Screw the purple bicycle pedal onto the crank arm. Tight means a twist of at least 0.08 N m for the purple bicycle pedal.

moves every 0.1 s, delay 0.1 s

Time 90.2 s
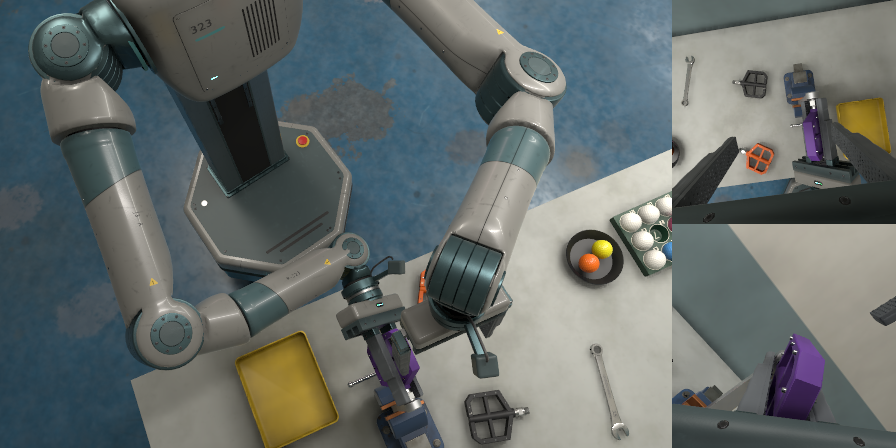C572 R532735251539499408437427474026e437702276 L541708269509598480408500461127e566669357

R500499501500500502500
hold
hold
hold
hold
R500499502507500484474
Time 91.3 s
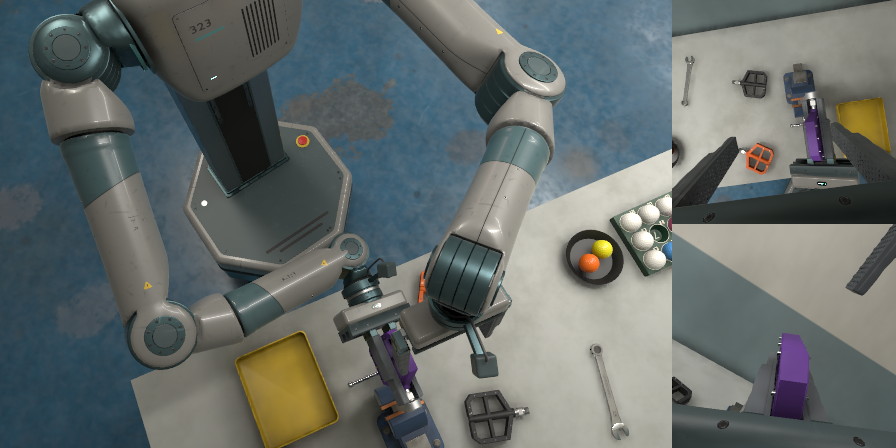C572 R532735251539500408410479461018e430715278 L541708269509598480408500461127e566669357

R500500502528500434500e485544518
R500500502528500434500
R500500502529500434500
R501500502529500434500e492541525
R501500502529500434500
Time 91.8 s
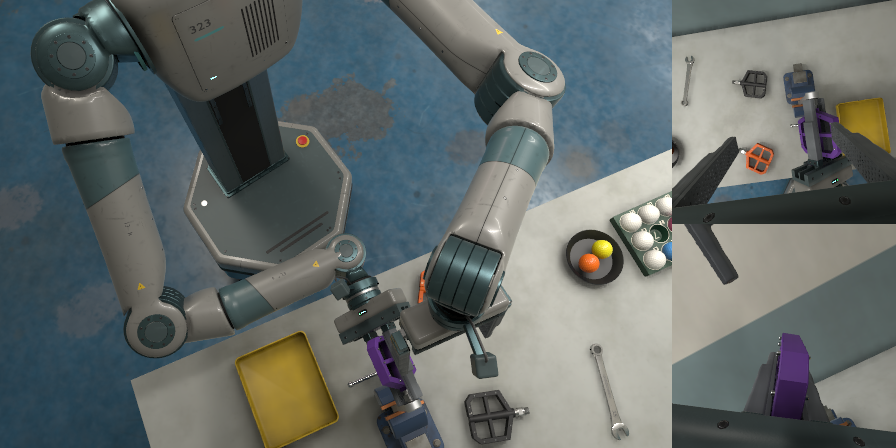C572 R532735250540500408439575474018e424733287 L541708269509598480408500461127e566669357

R501499502529500434500e496537528
R501499502529500434500
R501499502529500434500e500535531
R501499502529500434500
R501498502529500434500e504532534
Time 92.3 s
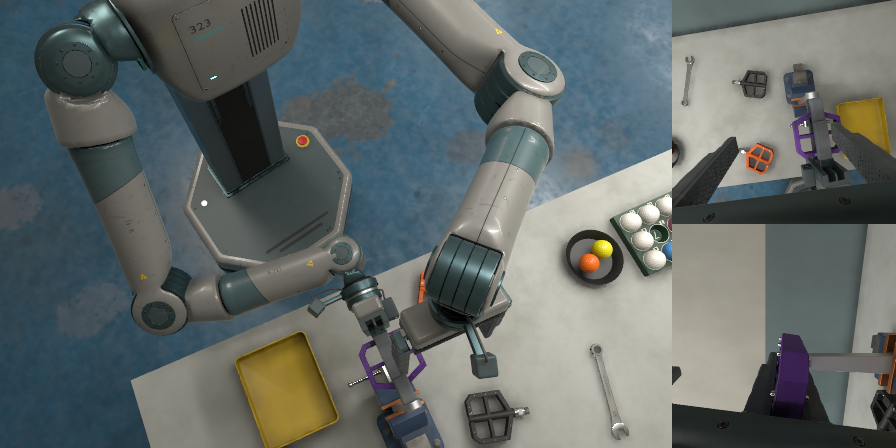C572 R532735250540500408530595513018e422748299 L541708269509598480408500461127e566669357

R501498502529500434500
R501498502529500433500e507528538
R501497502529500433500
R501497502529500433500e511524541
R501497502529500434500
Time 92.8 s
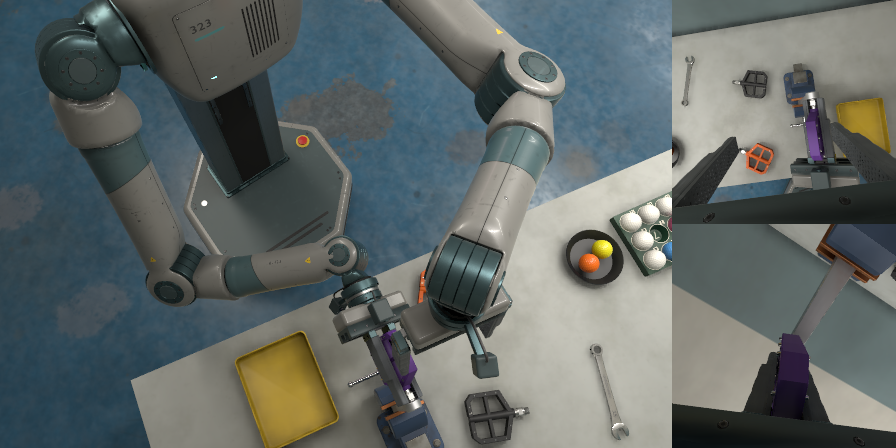C572 R532736250540500408590517539018e424761316 L541708269509598480408500461127e566669357

R501497502529500434500e515521543
R500497502529500434500
R500497502529500434500e519517545
R500497501529500434500
R499497501529500434500e523511547
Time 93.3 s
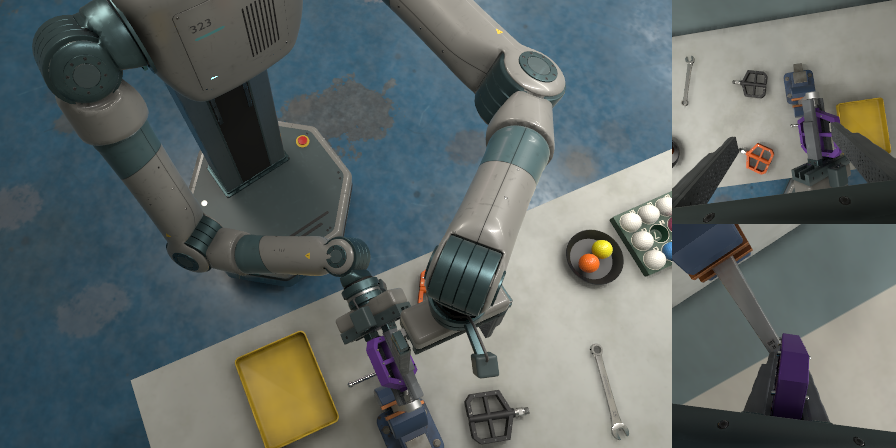C572 R532735250540500408558422525018e431770335 L541708269509598480408500461127e566669357

R499498501529500434500e525507548
R499498501527500438500
R499499501519500456500e519501532
R499499501510500476500
hold
